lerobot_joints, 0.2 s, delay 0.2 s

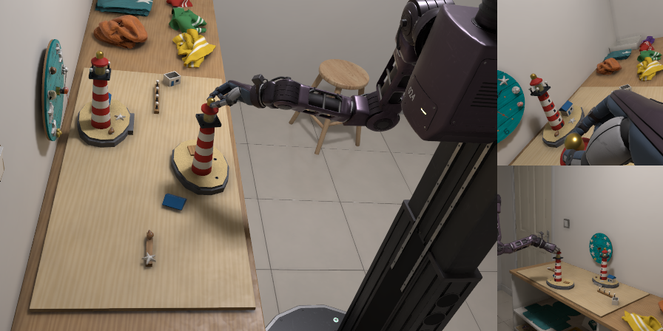R joints -11 16 7 112 -23 -49 114, 471 -335 275, 84 13 -53, 15 -99 -1, 6, tips 13 26 104, 14 52 105, 5 36 59, -8 33 53, -17 32 48. Torso joints 920. Base. Camera 669 784 1032, -22 -74 -64, -98 14 17
{"j1.pos": -10.9, "j2.pos": 16.2, "j3.pos": 6.9, "j4.pos": 111.6, "j5.pos": -22.9, "j6.pos": -48.7, "j7.pos": 114.1, "grip.pos": 7, "thumb_x.pos": 12.6, "thumb_y.pos": 25.8, "thumb_z.pos": 104.0, "index_x.pos": 13.9, "index_y.pos": 51.8, "index_z.pos": 105.1, "middle_x.pos": 5.2, "middle_y.pos": 36.2, "middle_z.pos": 58.9, "ring_x.pos": -7.9, "ring_y.pos": 33.2, "ring_z.pos": 53.1, "little_x.pos": -17.2, "little_y.pos": 32.4, "little_z.pos": 47.9, "t1.pos": 919.8, "forward.pos": 0.0, "left.pos": 0.0, "turn_left.pos": 0.0}

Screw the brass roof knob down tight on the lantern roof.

{"j1.pos": -6.2, "j2.pos": 8.8, "j3.pos": 4.8, "j4.pos": 110.1, "j5.pos": -38.9, "j6.pos": -59.1, "j7.pos": 122.3, "grip.pos": 0, "thumb_x.pos": 14.6, "thumb_y.pos": 46.7, "thumb_z.pos": 96.0, "index_x.pos": 16.9, "index_y.pos": 30.4, "index_z.pos": 95.7, "middle_x.pos": 5.2, "middle_y.pos": 36.4, "middle_z.pos": 55.1, "ring_x.pos": -7.9, "ring_y.pos": 33.2, "ring_z.pos": 50.5, "little_x.pos": -17.1, "little_y.pos": 32.4, "little_z.pos": 44.7, "t1.pos": 919.0, "forward.pos": 0.0, "left.pos": -0.1, "turn_left.pos": 0.0}
